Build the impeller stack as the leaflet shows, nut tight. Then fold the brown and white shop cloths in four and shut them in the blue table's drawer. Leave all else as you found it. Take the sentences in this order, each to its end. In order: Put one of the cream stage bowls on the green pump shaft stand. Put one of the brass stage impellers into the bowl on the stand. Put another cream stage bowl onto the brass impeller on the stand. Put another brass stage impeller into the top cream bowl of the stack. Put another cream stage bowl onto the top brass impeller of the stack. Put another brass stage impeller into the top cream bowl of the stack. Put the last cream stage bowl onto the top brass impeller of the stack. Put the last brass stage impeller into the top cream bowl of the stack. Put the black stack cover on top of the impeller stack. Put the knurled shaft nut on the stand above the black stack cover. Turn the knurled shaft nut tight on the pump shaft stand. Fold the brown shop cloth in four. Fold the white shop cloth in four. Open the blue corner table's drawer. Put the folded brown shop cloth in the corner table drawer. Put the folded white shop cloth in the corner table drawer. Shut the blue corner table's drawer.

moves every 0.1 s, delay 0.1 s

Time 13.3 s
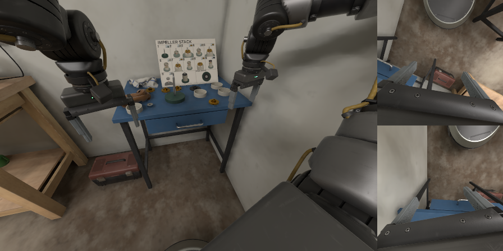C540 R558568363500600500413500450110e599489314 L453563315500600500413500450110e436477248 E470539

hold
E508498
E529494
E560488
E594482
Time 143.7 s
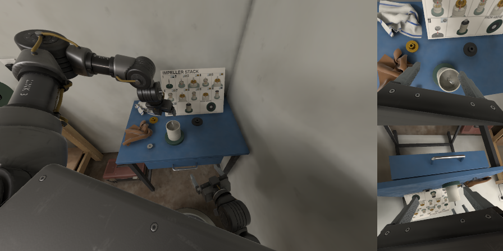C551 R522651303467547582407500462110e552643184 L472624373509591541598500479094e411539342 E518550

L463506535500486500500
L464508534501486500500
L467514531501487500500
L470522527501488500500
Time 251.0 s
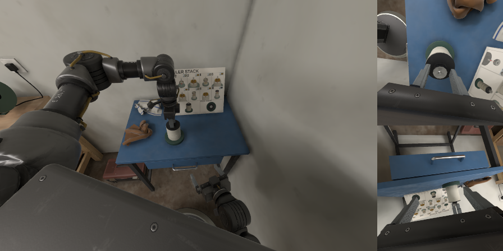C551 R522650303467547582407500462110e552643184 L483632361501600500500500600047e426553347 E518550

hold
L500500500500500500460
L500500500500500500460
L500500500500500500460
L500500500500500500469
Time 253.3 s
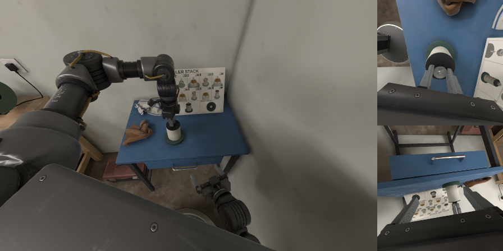C551 R522650303467547582407500462110e552643184 L483632362501600500520500598030e426552347 E518550

hold
hold
hold
L500500500500500500517
hold
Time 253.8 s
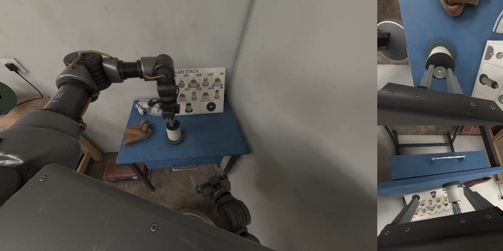C551 R522650303467547582407500462110e552643184 L483632361501600500513500599030e426553347 E518550

hold
hold
hold
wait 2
L500500500500488500500
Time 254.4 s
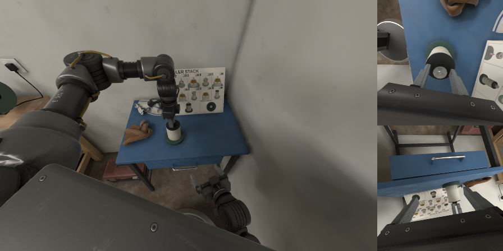C551 R522650303467547582407500462110e552643184 L483632362501600500513500599047e426553347 E518550

L500500500500465500500
L500500500500447500500
L500500499500441500500
L500499500500439500500
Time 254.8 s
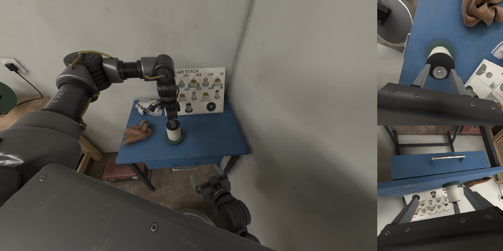C551 R522650303467547582407500462110e552643184 L483632362501600501464500593047e426553347 E518550

L500499500499452500500
L500500500499474500500
hold
hold
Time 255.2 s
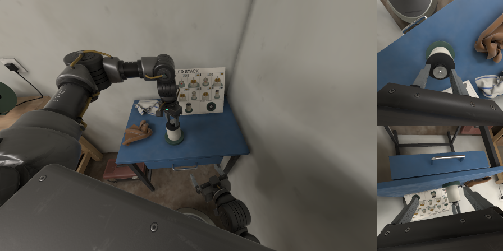C551 R522650303467547582407500462110e552643184 L483632361500600500421500561047e426552347 E518550

hold
hold
L501499500500500500460
L501499500500500500460
L500500500500500500460
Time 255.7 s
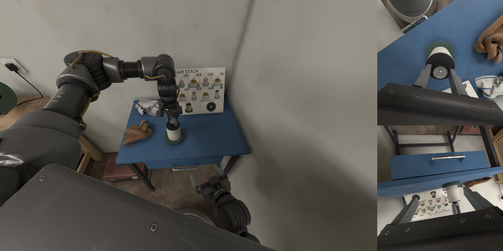C551 R522650303467547582407500462110e552643184 L483632361500600500421500561036e427552347 E518550

L500500499500500500469
hold
hold
L500500500
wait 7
L500500500500503500500
L500500500500507500500
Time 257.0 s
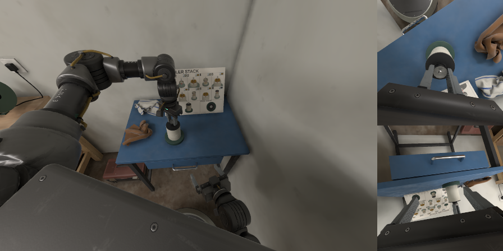C551 R522650303467547582407500462110e552643184 L483632362500600500421500561030e427552347 E518550

L500500500500511500500
L500500500500513500500
L500500500500498500500
hold
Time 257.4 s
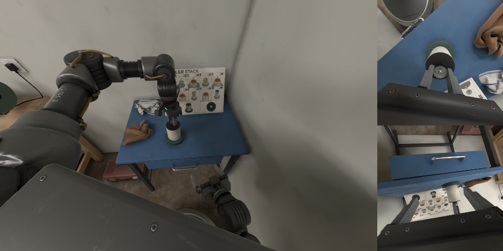C551 R522650303467547582407500462110e552643184 L483632362500600500428500570030e427552347 E518550

hold
hold
hold
L500500500500499500517
hold
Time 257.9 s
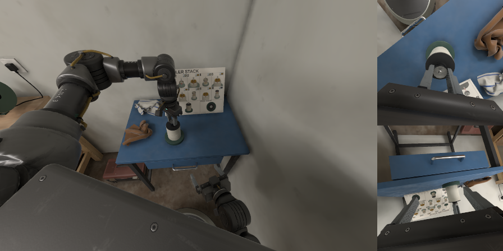C551 R522650303467547582407500462110e552643184 L483632362500600500424500565030e427552347 E518550

hold
hold
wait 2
L500500500500500500460
L500500500500500500460
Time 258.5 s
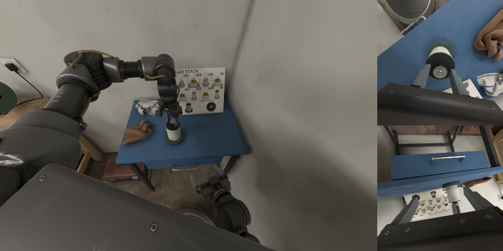C551 R522650303467547582407500462110e552643184 L483632362500600500424500565047e427552347 E518550

L500500500500500500460
L500500500500500500469
hold
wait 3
L500500500500503500500
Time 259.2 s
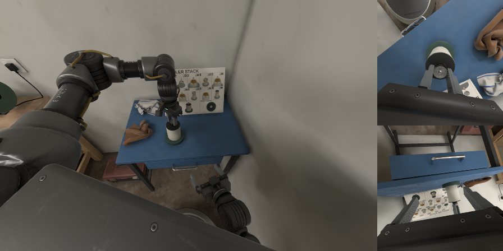C551 R522650303467547582407500462110e552643184 L483632362500600500424500565030e427552347 E518550

L500500500500506500500e500493500
L500500500500508500500
L500500500500509500500e500490500
L500500500500509500500
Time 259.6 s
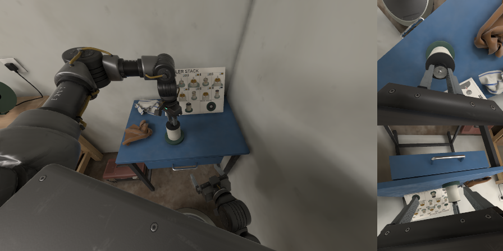C551 R522650303467547582407500462110e552643184 L483631362500600500428500570030e427550348 E518550

L500500500500509500500e500492500
L500500500500507500500
L500500500500505500500
L500500500500504500500e500496500
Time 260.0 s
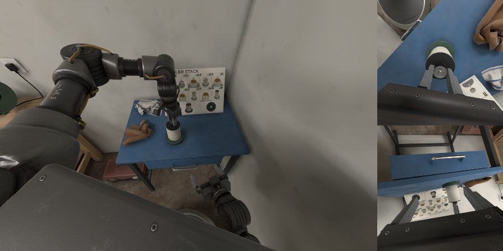C551 R522650303467547582407500462110e552643184 L483632362500600500434500575030e427548347 E518550

L500500500500504500500e500495500
L500500500500504500500e500495500
L500500500500505500500e500497500
Le500497500
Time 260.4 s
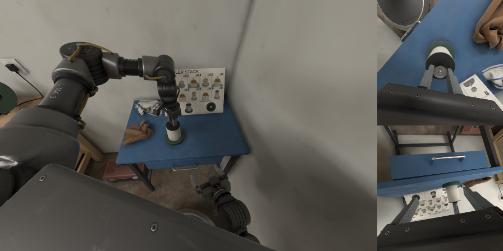C551 R522651303467547582407500462110e552643184 L483632362500600500437500577030e427547347 E518550

L500500500500504500500
L500500500500504500500
L500500500500505500500
L500500500500505500500e501494499
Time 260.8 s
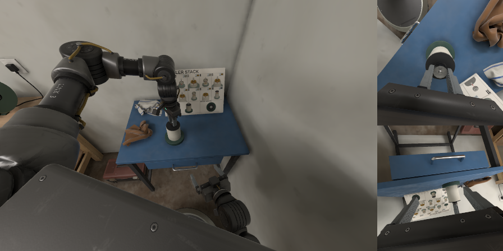C551 R522651303467547582407500462110e552643184 L483633362500600500439500580030e427547347 E518550

Re499503501 L499500500500505500500
hold
L499500500500504500500
L500500500500505500500
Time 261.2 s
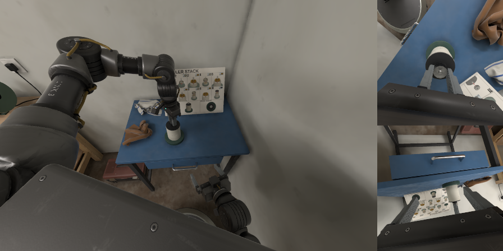C551 R522650303467547582407500462110e552643184 L483632362500600500442500582030e428544347 E518550

hold
L500500500500504500500
L500500500500505500500e501496500
L500500500500505500500e501495500
